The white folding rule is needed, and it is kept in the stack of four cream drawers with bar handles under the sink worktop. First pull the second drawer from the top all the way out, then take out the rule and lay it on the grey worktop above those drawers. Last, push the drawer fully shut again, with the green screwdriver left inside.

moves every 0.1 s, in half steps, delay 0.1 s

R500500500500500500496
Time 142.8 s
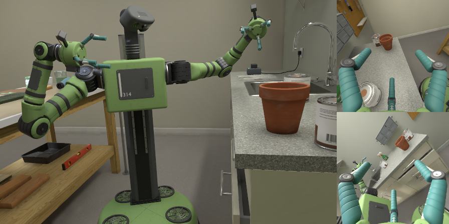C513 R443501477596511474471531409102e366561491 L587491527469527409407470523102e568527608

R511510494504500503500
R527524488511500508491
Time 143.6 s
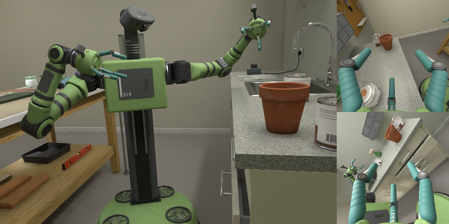C513 R459516471593529477465545418075e371560487 L587491527469527409407470522102e568527608

R604614483542522519500e575526483
R603616488541526517493
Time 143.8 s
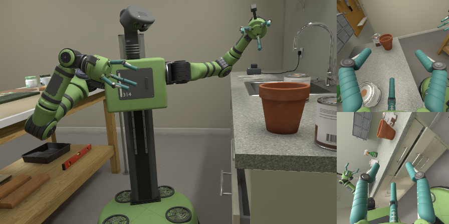C513 R467524469590537477460552424068e375561485 L587491527469527409407470522102e568527608

R601618494539530513500
R597620498540532511493
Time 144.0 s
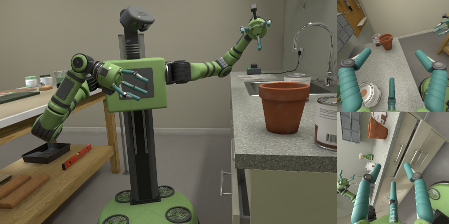C513 R475533468587543476453557433061e381563484 L587491527469527409407470522102e568527608

R594622502539536509500
R593624505538538507492
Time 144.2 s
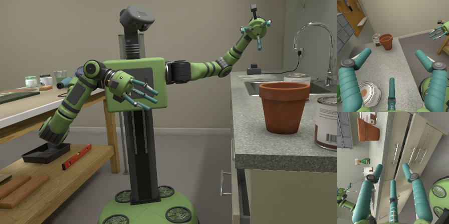C513 R482542467583548473446562444053e387566484 L587491527469527409407470522102e568527608

R591626508537538505500
R590626511536538503500
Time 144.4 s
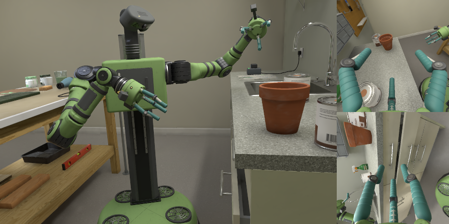C513 R489552467580553470439566456045e393571486 L587491527469527409407470522102e568527608

R588628512536536503500
R587628510535534502500
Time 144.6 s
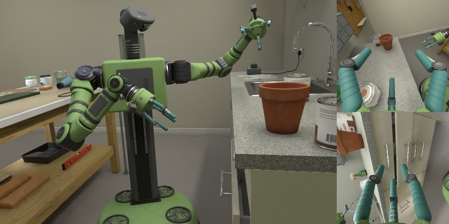C513 R496561468576556468435569468045e400575488 L587491527469527409407470522102e568527608

R586630508537530501500
R585630507536526499497
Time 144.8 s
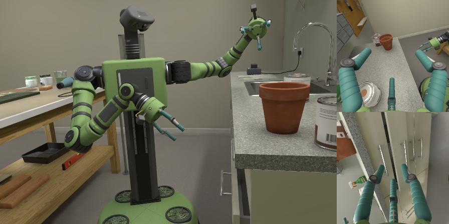C513 R503571469573560467433571481045e406580492 L587491527469527409407470522102e568527608

R584630505538520498497
R582630501538514498497
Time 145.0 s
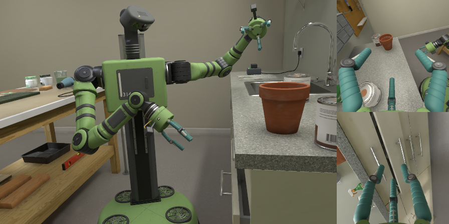C513 R509581469571563468432573493042e411583497 L587491527469527409407470522102e568527608

R578622497537508496500
R571610494534504495500
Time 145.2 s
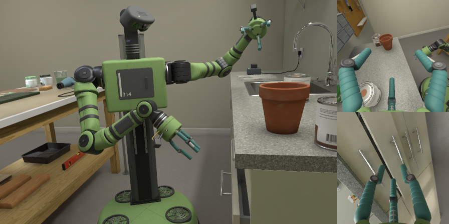C513 R516590469570566472432573502042e415586500 L587491527469527409407470522102e568527608

R562590492529500496500
R550570491523500497500
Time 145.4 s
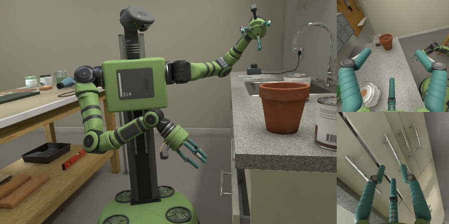C513 R521599469570567477433573509042e419587503 L587491527469527409407470522102e568527608

R535548493
R520526496508500498500
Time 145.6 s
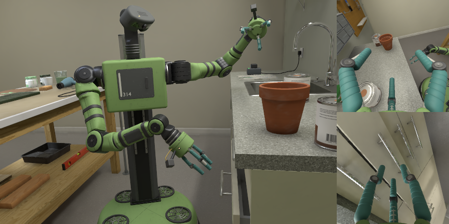C513 R525604468571568482433573514042e422587504 L587491527469527409407470522102e568527608

hold
R502504499
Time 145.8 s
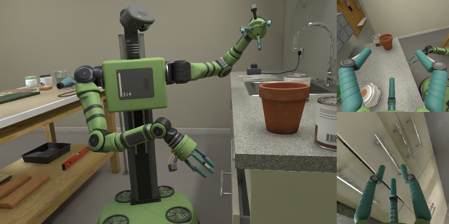C513 R527607468571568483434573515042e424586504 L587491527469527409407470522102e568527608

hold
hold
hold
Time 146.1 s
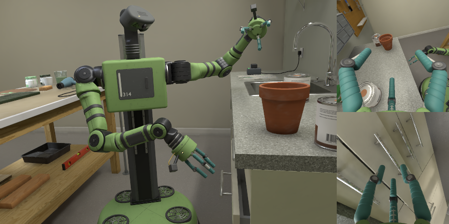C513 R527607468571568483434573515042e424586504 L587491527469527409407470523102e568527608

R502502499
R512512498
R528524497
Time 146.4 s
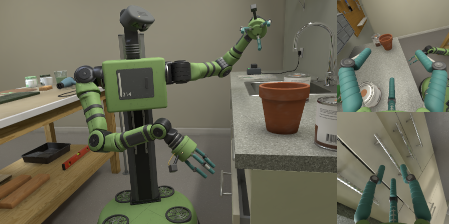C513 R527607468571568483434573515042e424586504 L587491527469527409407470523102e568527608

R545538494e530482488
R554548491e539474484
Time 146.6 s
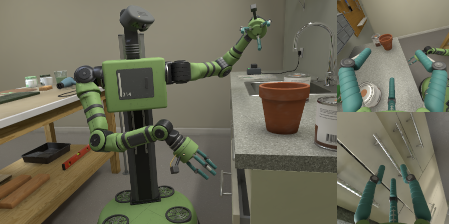C513 R529609467571568483434573516042e425586504 L587491527469527409407470523102e568527608

R555550489e538468477
R551548489e539468479
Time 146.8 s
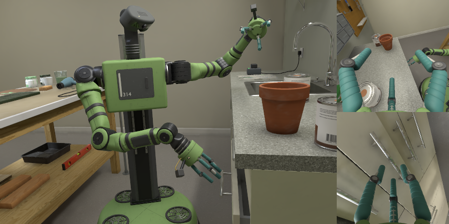C513 R533613467571568483434573515042e428584503 L587491527469527409407470523102e568527608

R540538490e534470482
R529528491e526476486
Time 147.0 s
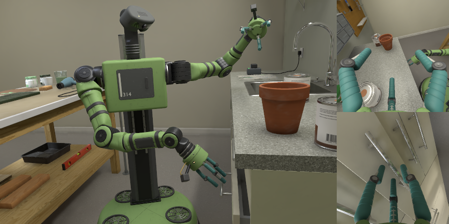C513 R537616466571568483434573515042e431582502 L587491527469527409407470522102e568527608

R517516493e516484492
R508508498
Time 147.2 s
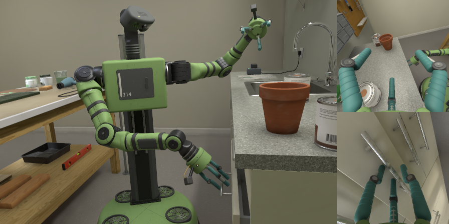C513 R540618465571568483434573515042e433580501 L587491527469527409407470522102e568527608

hold
R500500500500500500460
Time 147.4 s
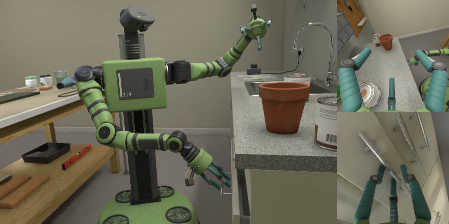C513 R540619465571568483434573515042e434579500 L587491527469527409407470523102e568527608

R500500500500500500460
R499500498500500500461
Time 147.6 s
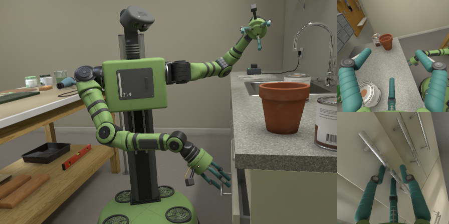C513 R540619465571568483434573515031e434579500 L587491527469527409407470523102e568527608

hold
R497498499
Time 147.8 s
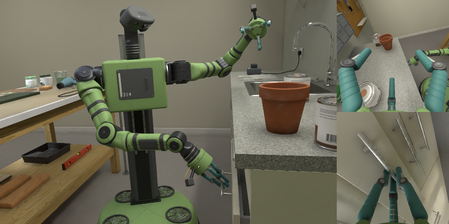C513 R540619465571568483434573516018e434579500 L587491527469527409407470523102e568527608

R480498504501500502500
R455500508500500504500
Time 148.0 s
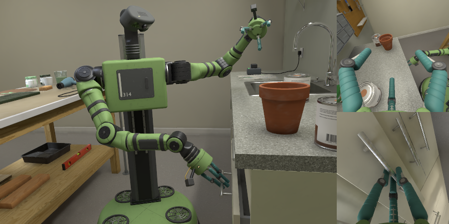C513 R540619465571568483434573515018e434579500 L587491527469527409407470523102e568527608

R416500518502500508500
R384502526502500512500
